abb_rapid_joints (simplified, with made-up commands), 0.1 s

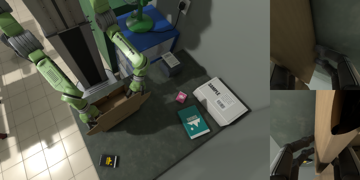R joints -14 -27 57 51 16 -63 -66, 514 -99 27, 45 9 -89, -13 99 3, 3, tips 19 -6 143, 18 14 142, -18 13 145, -18 -7 144. L joints 9 -17 26 74 50 -74 -87, 498 150 20, 44 -38 -82, 9 92 -38, 15, tips 19 5 142, 18 -26 144, -18 -17 146, -18 6 144. Torso joints 827. Base. Camera 726 -10 799, -35 23 -91, 51 86 2
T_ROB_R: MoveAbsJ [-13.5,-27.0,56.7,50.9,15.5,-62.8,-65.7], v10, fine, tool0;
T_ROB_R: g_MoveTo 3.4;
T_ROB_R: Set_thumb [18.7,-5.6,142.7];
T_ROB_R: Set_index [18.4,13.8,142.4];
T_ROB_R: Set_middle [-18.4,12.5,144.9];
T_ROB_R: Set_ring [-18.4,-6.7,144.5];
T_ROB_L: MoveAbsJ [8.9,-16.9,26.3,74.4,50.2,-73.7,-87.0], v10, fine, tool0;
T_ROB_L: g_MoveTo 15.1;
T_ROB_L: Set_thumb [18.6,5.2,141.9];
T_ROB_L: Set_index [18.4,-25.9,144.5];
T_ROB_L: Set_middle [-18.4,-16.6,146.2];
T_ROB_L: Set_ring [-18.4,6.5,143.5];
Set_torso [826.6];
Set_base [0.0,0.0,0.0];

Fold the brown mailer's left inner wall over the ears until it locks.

T_ROB_R: MoveAbsJ [-13.8,-26.6,56.2,50.7,14.6,-61.9,-65.3], v40, fine, tool0;
T_ROB_R: g_MoveTo 0.0;
T_ROB_R: Set_thumb [18.7,10.5,132.9];
T_ROB_R: Set_index [18.4,2.5,140.8];
T_ROB_R: Set_middle [-18.4,-16.5,128.0];
T_ROB_R: Set_ring [-18.4,21.5,125.1];
T_ROB_L: MoveAbsJ [10.5,-14.8,23.0,71.3,54.0,-70.6,-95.0], v200, fine, tool0;
T_ROB_L: g_MoveTo 3.5;
T_ROB_L: Set_thumb [18.6,14.2,146.9];
T_ROB_L: Set_index [18.4,-27.9,146.5];
T_ROB_L: Set_middle [-18.4,-16.6,147.2];
T_ROB_L: Set_ring [-18.4,11.5,146.5];
Set_torso [825.1];
Set_base [0.1,-0.1,0.0];
